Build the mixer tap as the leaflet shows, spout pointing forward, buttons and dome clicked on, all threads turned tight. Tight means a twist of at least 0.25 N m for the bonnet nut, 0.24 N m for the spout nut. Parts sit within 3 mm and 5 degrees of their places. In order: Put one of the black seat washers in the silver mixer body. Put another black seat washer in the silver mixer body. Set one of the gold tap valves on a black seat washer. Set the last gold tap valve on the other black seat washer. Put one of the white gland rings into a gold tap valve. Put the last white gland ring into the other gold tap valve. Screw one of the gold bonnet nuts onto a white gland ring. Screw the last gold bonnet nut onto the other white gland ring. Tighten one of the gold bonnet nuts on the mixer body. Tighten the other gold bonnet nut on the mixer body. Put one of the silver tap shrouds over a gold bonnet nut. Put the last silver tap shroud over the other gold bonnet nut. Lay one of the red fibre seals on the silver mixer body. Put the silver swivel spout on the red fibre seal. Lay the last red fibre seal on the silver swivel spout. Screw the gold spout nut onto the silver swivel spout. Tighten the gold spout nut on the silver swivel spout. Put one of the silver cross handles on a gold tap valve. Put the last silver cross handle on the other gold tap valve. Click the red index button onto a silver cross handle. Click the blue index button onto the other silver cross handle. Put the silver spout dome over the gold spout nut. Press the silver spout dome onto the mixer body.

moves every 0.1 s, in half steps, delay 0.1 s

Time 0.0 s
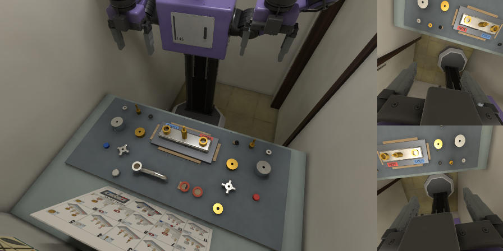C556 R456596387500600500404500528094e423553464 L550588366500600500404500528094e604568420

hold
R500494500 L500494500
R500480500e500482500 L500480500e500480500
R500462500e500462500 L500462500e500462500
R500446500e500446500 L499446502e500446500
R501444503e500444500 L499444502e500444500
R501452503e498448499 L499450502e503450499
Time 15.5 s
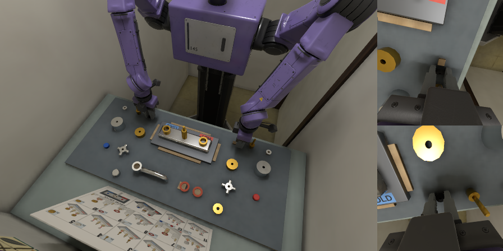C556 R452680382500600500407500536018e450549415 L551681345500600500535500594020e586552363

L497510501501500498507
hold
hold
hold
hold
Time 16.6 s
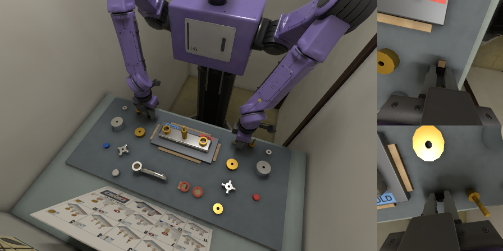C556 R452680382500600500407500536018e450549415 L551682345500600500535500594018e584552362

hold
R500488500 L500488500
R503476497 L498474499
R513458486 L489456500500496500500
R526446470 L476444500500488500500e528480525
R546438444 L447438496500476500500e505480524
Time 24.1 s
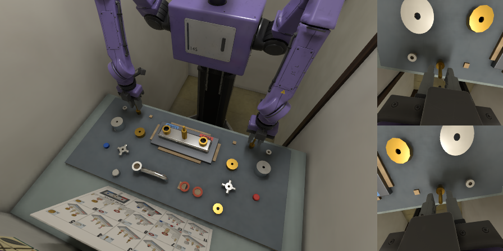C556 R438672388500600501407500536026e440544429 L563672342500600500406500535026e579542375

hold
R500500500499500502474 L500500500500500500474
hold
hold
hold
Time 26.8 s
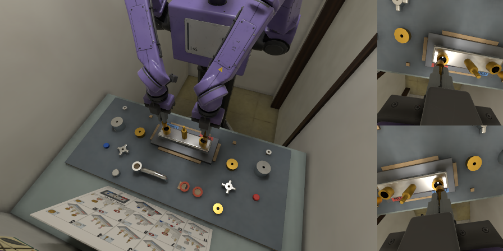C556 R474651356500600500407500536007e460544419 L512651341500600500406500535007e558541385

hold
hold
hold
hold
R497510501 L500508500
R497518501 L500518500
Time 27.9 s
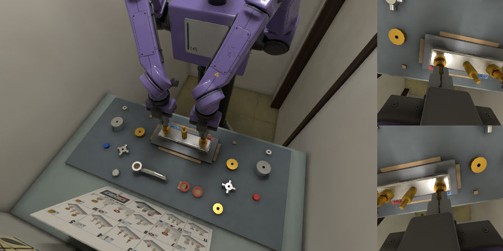C556 R474656355500600500407500536007e461546416 L511656341500600500406500535007e555543382

R500522500 L500524500
R500514500
L500506500
hold
hold
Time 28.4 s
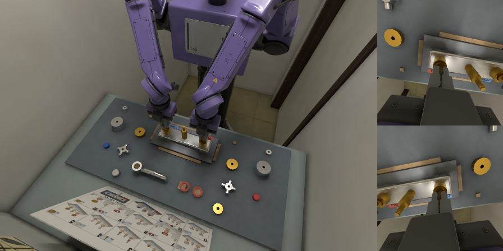C556 R474660355500600500407500536007e461547415 L511660341500600500406500535007e554544381

R499502502500500500510 L500500500501500498510
hold
R500500500
hold
R502492501 L501494503
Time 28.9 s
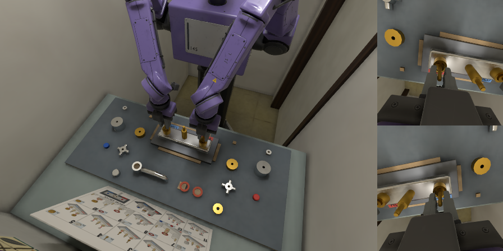C556 R474660355500600500407500536017e461547415 L511660341501600500406500535017e553544381

R502482501 L502484501
R499468502 L506466501502500501519
R497454503 L516448498
R484452512500500500519 L538442497
R465462526 L566450494
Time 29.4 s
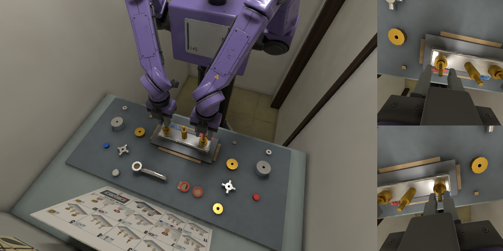C556 R474655355500600500407500536017e460544419 L513654341500600501406500535036e558541384

R441484544 L593470493
R420508559 L613492491
R405528567 L623514489500500500500
R399538571e442496533 L627530488
R398546573 L626542487
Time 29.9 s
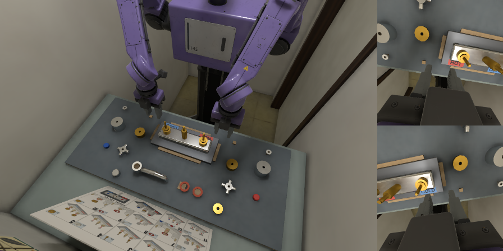C556 R459654366500600500407500536036e451541427 L534650339499600501406499535036e573537385

R400550574 L625548489
R400554574 L622554490
R401556572 L620560490
R402558573 L616566490
R404558569 L611568490
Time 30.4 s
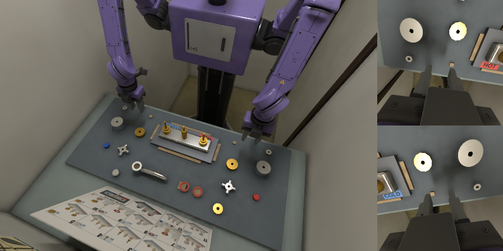C556 R438665381500600500407501536036e439543431 L559661336499600501406499535036e584539380

R413556564 L600568491
R424548554 L582562492
R442538542 L560552493
R458526530 L539540495
R475516517 L521526498
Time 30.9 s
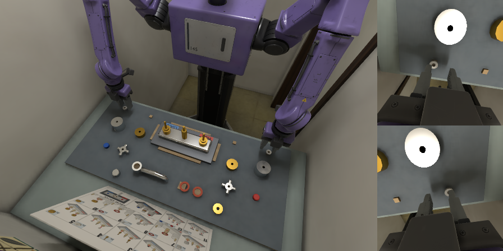C556 R422675393500600500407501536036e430547433 L577674335499600501406499535036e590545371

L509514500
hold
hold
hold
R500508500 L501508498498502499500
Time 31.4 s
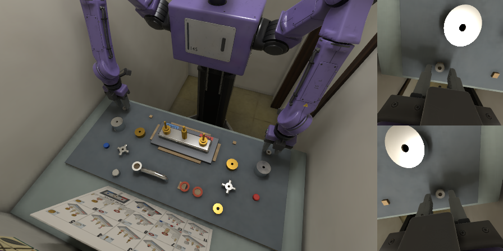C556 R420676394500600500407500536036e429547433 L579676335500600501406500535036e590546370

R499518502 L502518496
R499524502 L501524498
R500522500 L501524498
R500514500
R500506500 L500508500
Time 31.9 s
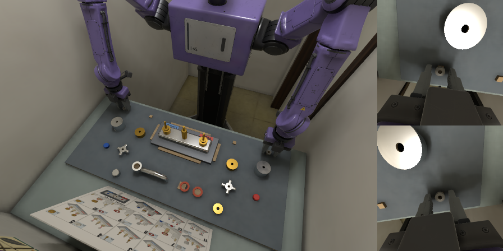C556 R420680394500600500407500536036e429549429 L579680334500600500407500536036e588548367

hold
R500500500500500500479 L499500502500500500479
hold
L500500500
hold
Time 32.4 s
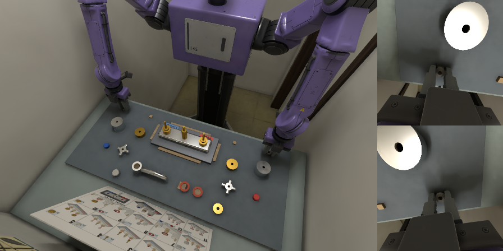C556 R420680394500600500407500536020e429550429 L579681334500600500407500536020e588549367

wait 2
R500488500 L500488500
R503474499 L496474500
R516452489e514474532 L479450502
R534436478e526468535 L458434506
R559426460e540466524 L429426508
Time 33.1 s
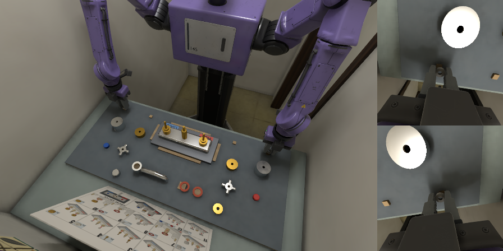C556 R422674393500600500407500536020e431546433 L576674334500600500407500536020e588545372

R577426444e550468511 L404426510
R593432432e554474497 L386434511
R600440426 L377440511
R603446425 L373446512e456486531
R605450424 L370450513
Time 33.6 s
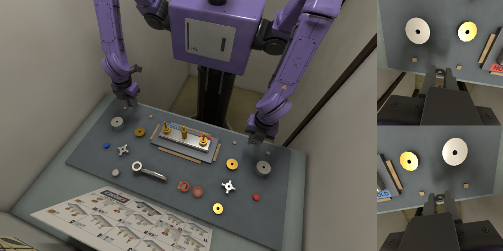C556 R440660380499600500407499536020e442540433 L554660337501600500407501536020e578538382

R607454425 L369454515
R608456423 L367456514
R605460424 L367460514
R603462425 L370462513
R593470434 L386468511
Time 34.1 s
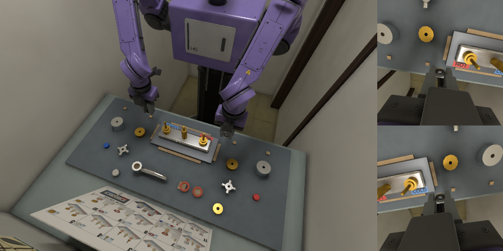C556 R462651364499600500407499536020e454540426 L526651339501600500407501536020e566538386

R579474445 L404474510
R557482460 L430482506
R540488474 L452488505
L474494504
hold
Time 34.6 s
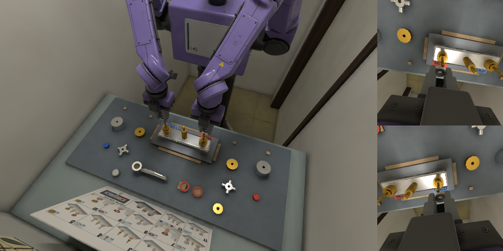C556 R474647355500600500407500536020e461542422 L512647341500600500407500536020e559540386

R501500498
hold
hold
R500500500
R500506500 L501508498
R499518502 L501520498
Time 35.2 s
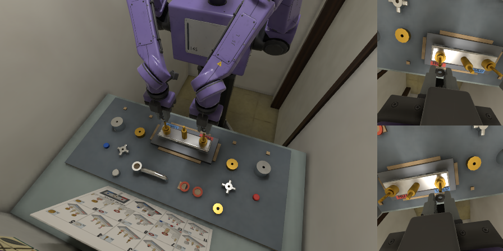C556 R474647355500600500407500536020e461542421 L512647341500600500407500536020e559540386

R499528502 L501530498
R498534499 L500534500
R500534500 L500534500
R500532500 L500532500
R500540500 L500538500
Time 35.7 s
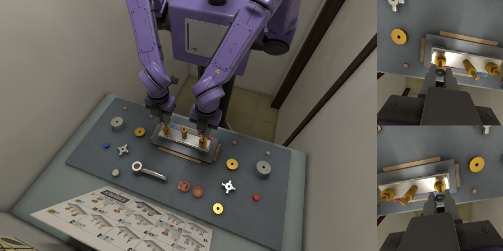C556 R474654355500600500407500536020e461545418 L512654341500600500407500536020e556542384

R500552500 L500552500
R500558500 L500558500
R500550500 L500552500
R500532500e497514481 L500534500
R500514500e495508491
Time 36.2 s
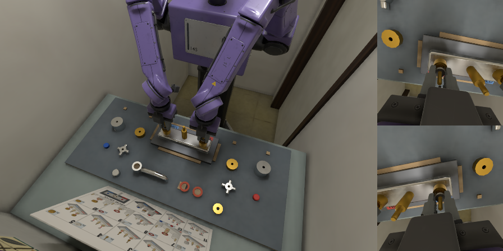C556 R474664355500600500407500536020e462549413 L511664341500600500407500536020e552546379

Re495504496
hold
L500502500500500500500
hold
hold
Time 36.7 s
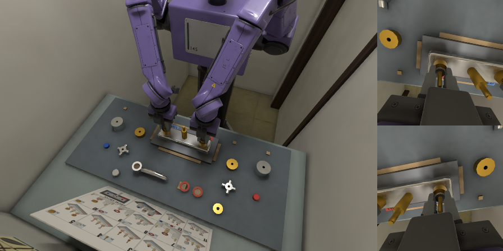C556 R474664355500600500407500536020e461549412 L512664341500600500407500536020e551546379

R500500500500500500510 L500502500500500500510
hold
hold
hold
L500496500
R500490500 L502488501
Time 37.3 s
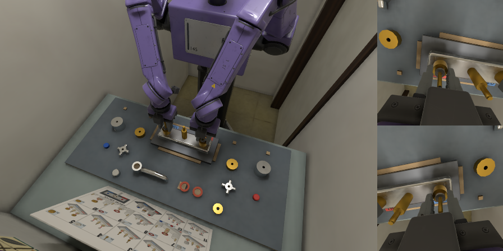C556 R474664355500600500407500536030e461549412 L512665341500600500407500536030e551546379

R499478502500500500530 L503474499500500500530
R493454501500498500500 L506452496500498500500
R486436502500496500500 L512434492500496500500
R470430504500492500500 L525430483500492500500
R454440506500488500500 L540440474500488500500
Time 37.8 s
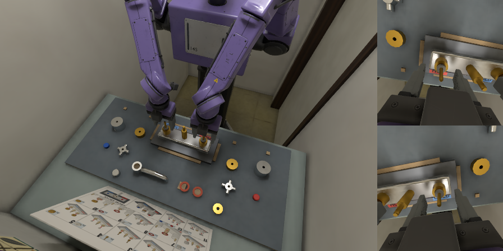C556 R473657355500600500406500534060e459545418 L513656340500600500406500535060e556542383

R432470510502484501500 L557470460500484500500
R415500509502480501500 L570504450500482500500
R406536511502478501500 L578538442500478500500
R404562510500478500500 L581564440500478500500
R412580512500478500500 L577580444501478498500
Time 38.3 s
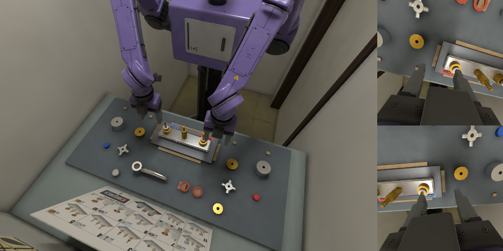C556 R457654357500600500402500522060e448546420 L526654331499600500403500523060e563542378

R425588511500482500500 L570586450501482498500
R444584508499486502500 L556582461500484500500
R461574505499490502500e470538469 L543572471498488499500
R479554504 L528554482
R489536504 L515536491
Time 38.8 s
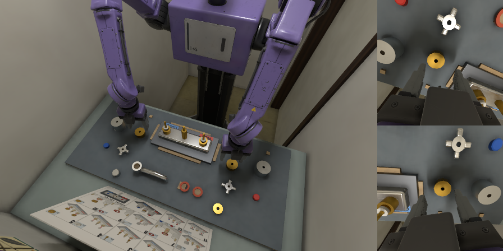C556 R444671359500600500401500511060e440554414 L538671322500600500401500511060e563550367

R495520502 L505520498
hold
hold
hold
R503514499 L500516500
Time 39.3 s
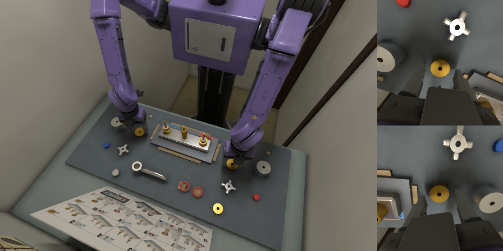C556 R443675359500600500401500510060e439555413 L540675321500600500401500510060e562552365

R504530500 L498532499
R504542500 L498542499
R503540499 L498540499
R500528500 L500528500
hold
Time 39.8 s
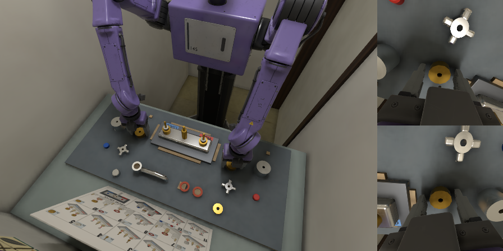C556 R443681359500600500401500510060e440559409 L539682321500600500401500510060e560556362

hold
R502500501500500500476 L500498500499500502476
hold
L500500500
R500500500
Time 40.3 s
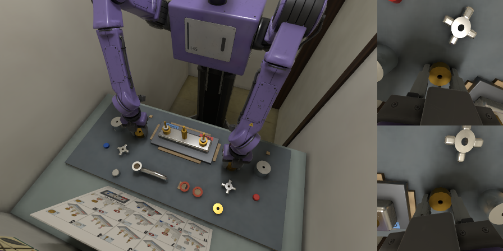C556 R444682359500600500401500510043e440559409 L539682321500600499401500510043e560556361

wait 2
R500488500 L500488500
R500476500 L499474502
R504450500 L490446507
R511426500 L479424517
R527404499 L460404531
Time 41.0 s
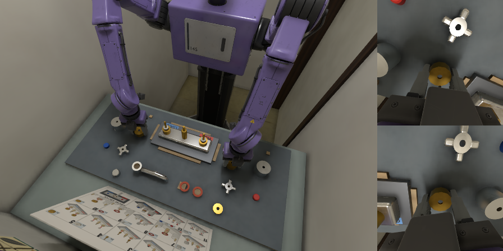C556 R444675359500600500401500510043e440555412 L538675322499600499401500510043e561552366

R545394496 L444396543e502446571
R569398493 L429398552
R585406489 L423406556503500499500
R597420488 L420416559
R600434487 L420426559
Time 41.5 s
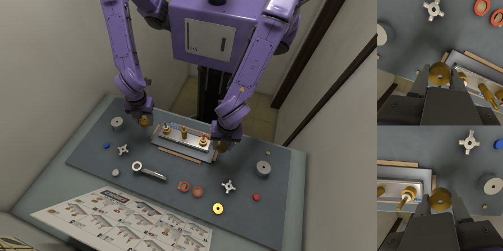C556 R458655357499600500401499511043e448545420 L524655332500600500401500510043e560542381

R593452488 L424446554
R578466491 L436466546
R558484493e519498495 L453488532
R537496495e510502493 L472504518
R519502497e502504495
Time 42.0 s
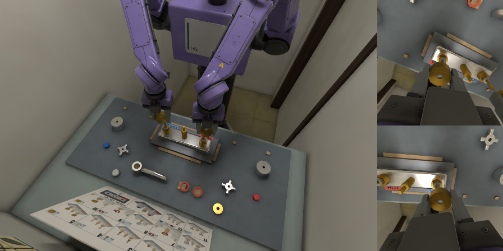C556 R473648355499600500401499510043e456544420 L512648341500600500401500510043e556540388

R507502499 L494506504
L499502502
hold
hold
hold
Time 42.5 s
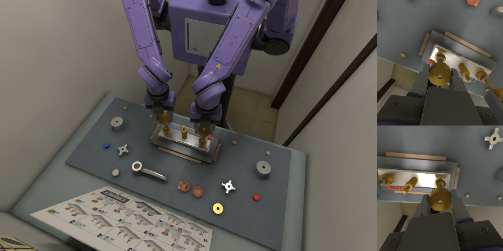C556 R474649355500600500401500510043e456544420 L511649341500600500401500510043e555540388

R500510500 L500510500
R500520500 L500520500
R499526502 L502526501
R500526500 L500526500
R500532500 L500532500
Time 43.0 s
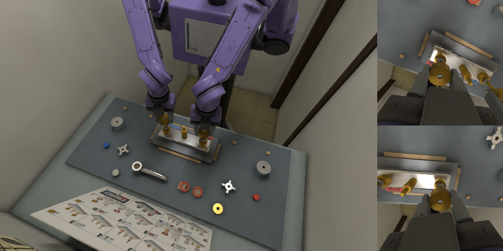C556 R474652355500600500401500510043e457545418 L512653341500600500401500510043e554541387

R500540500 L500540500
R500554500 L500552500
R500562500 L500560500
R500556500 L500554500
R499540502498504499500 L500540500497504501500
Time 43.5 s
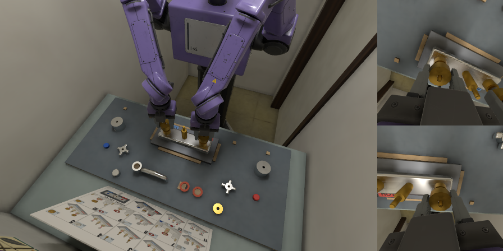C556 R474663355500600501401500510043e458549413 L511663341500600500401500510043e550546382

R499520502498528499500 L502522501497528501500
R501508503498558499500 L501510503500556500500
R499504502500580500500 L501504503500580500500
R499504502500584500500 L501504503500584500500
R501504503500562500500 L501504503500562500500
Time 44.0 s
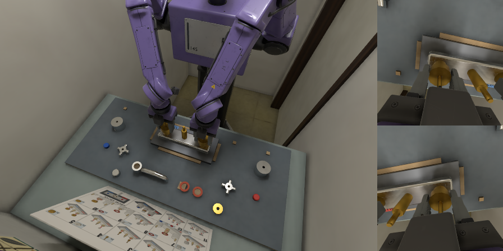C556 R474665355500600500411500546043e463549412 L511666341500600499411500546043e552547378

hold
hold
L501504503500504500500
hold
hold
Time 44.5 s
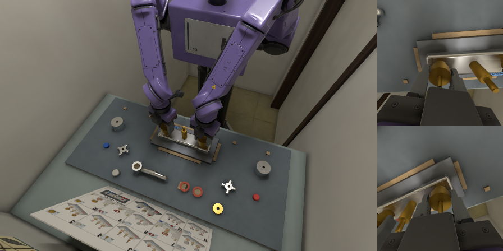C556 R474665355500600500419500559043e466549412 L511666341499600499419500558043e554547376

R500500500
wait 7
R500502500500498500510 L501504503501502498500
R502504501500492500500 L501504503501508498500
R502504501500472500500 L501504503500528500500
R502502501500448500500 L503504503500552500500
